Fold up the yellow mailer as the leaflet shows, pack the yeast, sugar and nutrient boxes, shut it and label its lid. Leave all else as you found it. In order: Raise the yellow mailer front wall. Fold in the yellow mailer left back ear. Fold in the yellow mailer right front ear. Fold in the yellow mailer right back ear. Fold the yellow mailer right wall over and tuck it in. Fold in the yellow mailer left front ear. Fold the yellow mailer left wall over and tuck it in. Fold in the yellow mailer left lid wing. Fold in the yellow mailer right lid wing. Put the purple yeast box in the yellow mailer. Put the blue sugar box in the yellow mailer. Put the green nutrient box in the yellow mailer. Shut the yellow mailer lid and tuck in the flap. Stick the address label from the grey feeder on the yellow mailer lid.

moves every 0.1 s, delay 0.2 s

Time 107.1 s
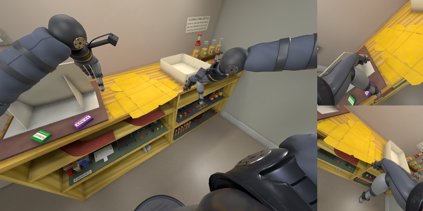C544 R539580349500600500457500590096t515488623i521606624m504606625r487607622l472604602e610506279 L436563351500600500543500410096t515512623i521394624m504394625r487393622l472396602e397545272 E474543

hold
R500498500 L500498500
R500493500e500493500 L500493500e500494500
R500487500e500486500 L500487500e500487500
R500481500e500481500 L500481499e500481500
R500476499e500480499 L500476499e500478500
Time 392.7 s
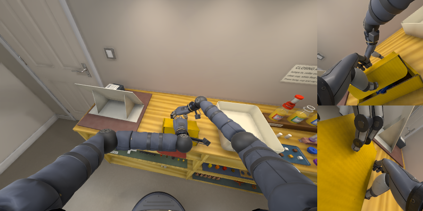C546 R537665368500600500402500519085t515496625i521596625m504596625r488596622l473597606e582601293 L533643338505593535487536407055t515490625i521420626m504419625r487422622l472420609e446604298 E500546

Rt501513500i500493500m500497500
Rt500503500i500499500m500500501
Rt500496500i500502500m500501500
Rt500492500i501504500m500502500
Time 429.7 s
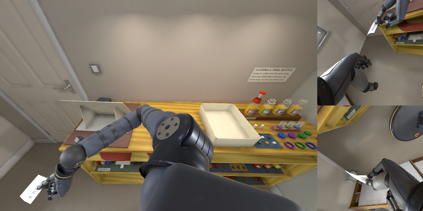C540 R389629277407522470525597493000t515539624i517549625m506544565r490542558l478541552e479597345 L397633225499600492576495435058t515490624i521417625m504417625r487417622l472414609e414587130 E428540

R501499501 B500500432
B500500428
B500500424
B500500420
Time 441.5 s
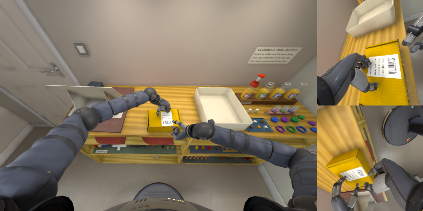C549 R525640329443528577501594466014t515527624i515567626m506543574r490540566l478539560e620591264 L506652363489599494416488448060t515490624i521413625m505417625r487417622l472414609e429588306 E500549

R527478472 Lm499498501
R521483479 Li500504501
R510492490
hold
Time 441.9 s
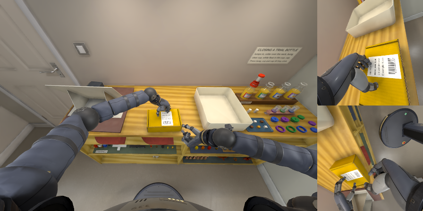C549 R536631317443529577501594466014t515527624i515567626m506543574r490540566l478539560e630579253 L506652363489599493416487448059t515490624i521416625m504417625r487417622l472414609e429588306 E500549

Lm500498501
Li499501500
R500500500
R500500500 L498503499
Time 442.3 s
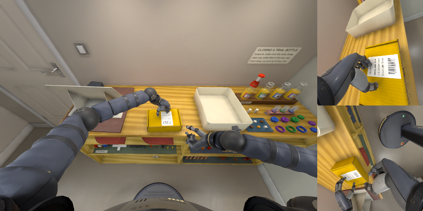C549 R537630316443528577501594466014t515527624i515567626m506543574r490540566l478539560e631578253 L507652362489599493416487448058t515490624i521418626m504417625r487417622l472414609e429588306 E500549

L498497496499499501500m500497501
L499492491
L501491481i500499500
L501495472m500502499
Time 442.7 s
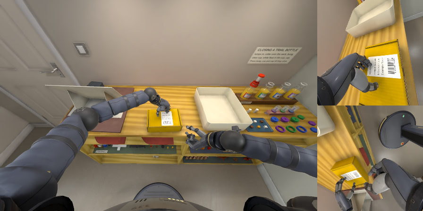C549 R537630316443528577501594466014t515527624i515567626m506543574r490540566l478539560e631578252 L506651361489599493416487447059t515490624i520418626m504415626r487417622l472414609e427587306 E500549

L501501472i501499500
L501505479e492502497
L500510489
L500511497
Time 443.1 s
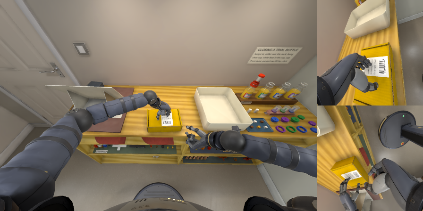C549 R537630316443528577501594466014t515527624i515567626m506543574r490540566l478539560e631578253 L507650351489599493416487447059t515490624i521417626m504416625r487417622l472414609e422588304 E500549

L500508500
L500503499
L500496495i500497499
L500490489
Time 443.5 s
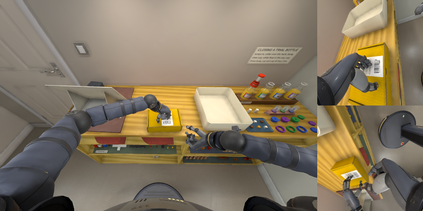C549 R537630316443528577501594466014t515527624i515567626m506543574r490540566l478539560e631578252 L507652349489599493416487447057t515490624i521419626m504418625r487417622l472414609e422589304 E500549

L501491482i500499500
L501498475
L501507481
L500512492
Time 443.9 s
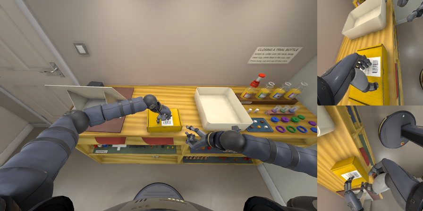C549 R537630316443528577501594466014t515527624i515567626m506543574r490540566l478539560e631578252 L507650343489599493416486447059t515490624i521416625m504417625r487417622l472414609e418589302 E500549

L500510499
L500504501
hold
L499503500
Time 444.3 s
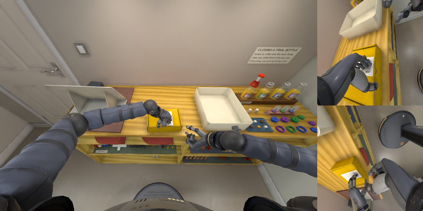C549 R537630316443528577501594466014t515527624i515567626m506543574r490540566l478539560e631578252 L507653340489599493416487447058t515490624i521418625m504418625r487417622l472414609e418591302 E500549

Lm501498500
Lm501498501
L499501500
L497488500m500498501
L493475499500498501500m500498501
L479471496501496499500e475485497
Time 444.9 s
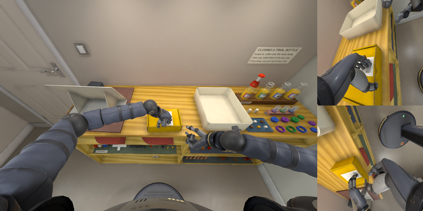C549 R537630316443528577501594466014t515527624i515567626m506543574r490540566l478539560e631578252 L507651340489599493416487447059t515490624i521417625m504416626r487417622l472414609e418590302 E500549

L463476491502494497500m500501499e459486488
L451481488502492497500e450490478
L447484487503491497500e448491471
L446485487503491496500
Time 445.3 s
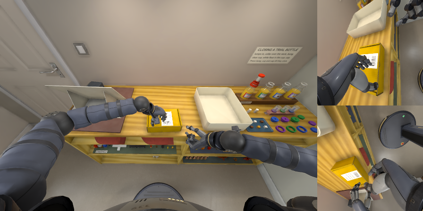C549 R537630316443528577501594466014t515527624i515567626m506543574r490540566l478539560e631578252 L493641337492600495421491440059t515490624i521416625m504417625r487417622l472414609e402585297 E500549

L446485487503491496500
L446485487502492497500
L450485488502492497500
L469491492501495498500
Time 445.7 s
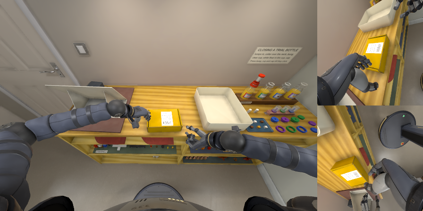C549 R537630316443528577501594466014t515527624i515567626m506543574r490540566l478539560e631578252 L470634332498600499429498430059t515490624i521416625m504417625r487417622l472414609e381580281 E500549

L489497497
hold
hold
hold
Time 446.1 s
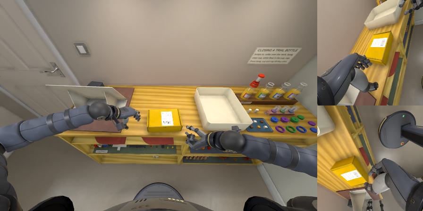C549 R538630316443528577501594466014t515527624i515567626m506543574r490540566l478539560e631578253 L462632330500600500432500426059t515490624i521416625m504417625r487417622l472414609e375577274 E500549

hold
L499500499
L499500499
hold
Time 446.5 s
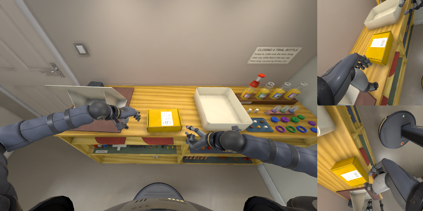C549 R537630316443528577501594466014t515527624i515567626m506543574r490540566l478539560e631578252 L462632330500600500432500426059t515490624i521416625m504417625r487417622l472414609e375577274 E500549

hold
L500500500
hold
L511502508500505500500t500495500i500505500m500505500r500505500l500504500
L531507523500515500500
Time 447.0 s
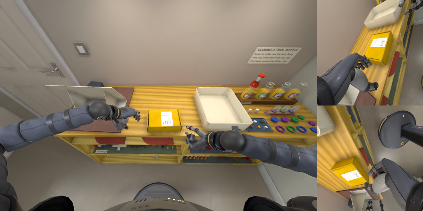C549 R537630316443528577501594466014t515527624i515567626m506543574r490540566l478539560e631578252 L462632330500600500432500426059t515490624i521416625m504417625r487417622l472414609e375576274 E500549

L547510534500523500500t500495500i500505500r500505500l500504500
L552510538500526500500t500496500m500501500l500503500
L552510537501525499500t501485498i500508499m500504499
L551510536501525499500t500496500i500503500m500501500
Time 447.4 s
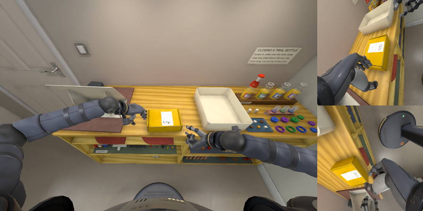C549 R538630316443528577501594466014t515527624i515567626m506543574r490540566l478539560e631578252 L476635340500600499417500445049t515486624i521422626m504421625r487422622l472418610e390580290 E500549

L549509535501525500500t501487498i500507499m500505500
L547508535501524500500t499507501i500496500m500499501
L544511532501522500500
L538515528501519499500
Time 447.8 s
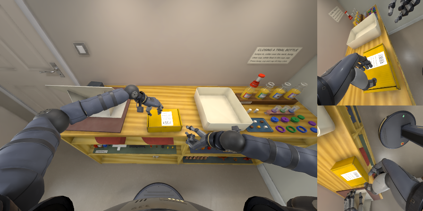C549 R538630316443528577501594466014t515527624i515567626m506543574r490540566l478539560e631578253 L498639355500600499402500479034t516475623i521428625m504425625r487422622l472420610e416583305 E500549

L529518521501515499500
L515524511501508500500
L504527504
L498524502501500500500
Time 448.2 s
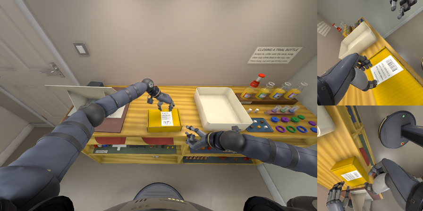C549 R537630316443528577501594466014t515527624i515567626m506543574r490540566l478539560e631578252 L512644364501600499400501503046t514483624i521423625m504423625r487422622l472420610e438584308 E500549

L498517501
hold
L499506500
hold
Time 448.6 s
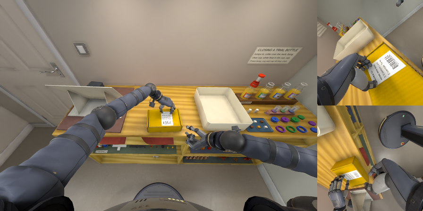C549 R537630316443528577501594466014t515527624i515567626m506543574r490540566l478539560e631578253 L513653366501600499400501505046t515484624i521423625m504423625r487422622l472420610e446587307 E500549

hold
R501500501i500501500 L498503500t500498500m499499500
R506499500t500491500i500509500 L496490499e486495503
R511498500t500483500i500517500 L493475497500498500500t501503500i500496500m499494500r500496500l500496500
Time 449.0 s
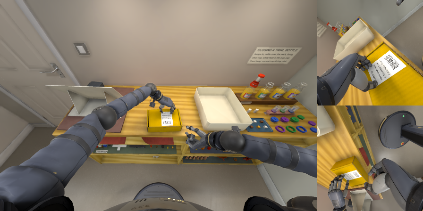C549 R537630316443528577501594466014t515527624i515567626m506543574r490540566l478539560e631578253 L513653366501600500400501505047t515485624i521423625m504423625r487422622l472420610e446587308 E500549

R513497499t500478500i500522500 L482470491500493500500t500513500i500487500m500487500r500487500l500488499
R513497497 L469475481500488500500t500521500i500482500m500480500r500482500l500482496
R513497497 L458481475500484500500t500520500i500484501m501482500r500483499l500485495
R513497498 L452484471499482499500r500488499e428491480
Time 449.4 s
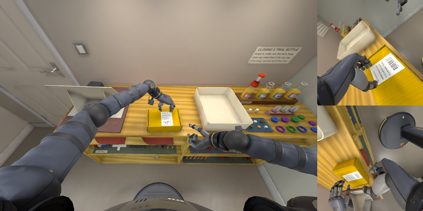C549 R542629315443528577501594466041t515509625i515587626m506543574r490540566l478539560e633572248 L508644363500600500400500498062t515491625i521414625m503414625r487414622l472411609e427584307 E500549

R514498498 L451485469499481499500i500494500
R514498498 L452484469499481500500
R515498498 L452485469499481500500
R514498498 L452485469499481500500
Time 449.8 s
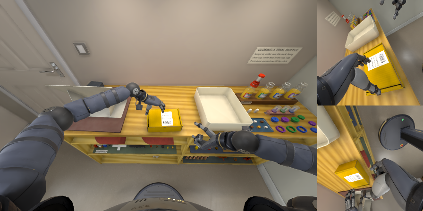C549 R548628314443528577501594466049t515503624i515591626m506543574r490540566l478539560e636566243 L488637351501600501404501472093t515507624i521400626m504399625r487399621l472400604e399580297 E500549

R509498499 L451485469499481500500
L453486471499481501500
L470491481499488501500
L489496493
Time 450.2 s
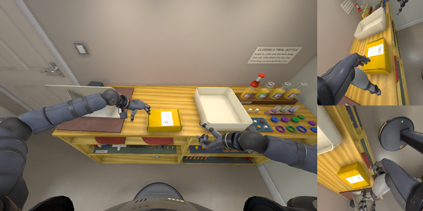C549 R553627314443528577501594466049t515503624i515591626m506543574r490540566l478539560e637562241 L467631338501600500416501446094t515508624i521399626m504399625r487399621l472399604e378574280 E500549

R501501501 L500500500499499500500
hold
hold
hold
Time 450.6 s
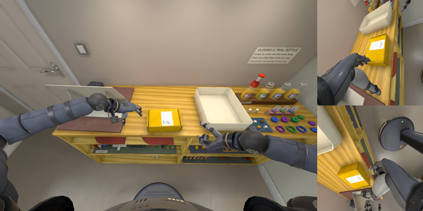C549 R553627314443528577501594466049t515503624i515591626m506543574r490540566l478539560e636562241 L462629335500600500421500439094t515507624i521399626m504399625r487399621l472399604e376573277 E500549

hold
R500500499
R500500499
hold
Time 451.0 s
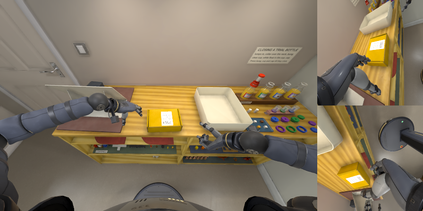C549 R553627314443528577501594466049t515503624i515591626m506543574r490540566l478539560e637562241 L462629335500600500420500439094t515507624i521399626m504399625r487399621l472399604e376573277 E500549

hold
hold
hold
hold
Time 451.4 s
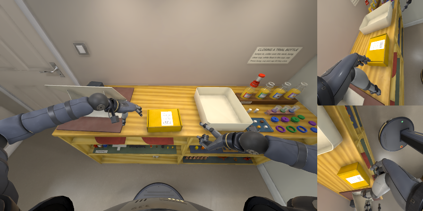C549 R553627314443528577501594466049t515503624i515591626m506543574r490540566l478539560e637562241 L462629335500600500420500439094t515507624i521399626m504399625r487399621l472399604e376573277 E500549

hold
hold
hold
hold
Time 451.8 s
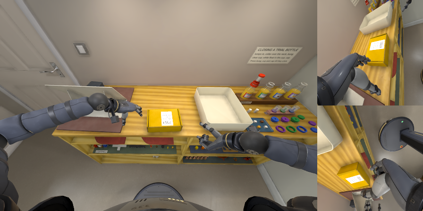C549 R553627314443528577501594466049t515503624i515591626m506543574r490540566l478539560e637562241 L462629335500600500420500439094t515507624i521399626m504399625r487399621l472399604e376573277 E500549

hold
hold
hold
hold
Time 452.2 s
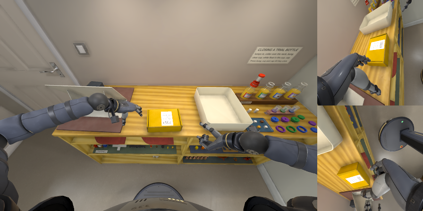C549 R553627314443528577501594466049t515503624i515591626m506543574r490540566l478539560e637562241 L462629335500600500420500439094t515507624i521399626m504399625r487399621l472399604e376573277 E500549

done
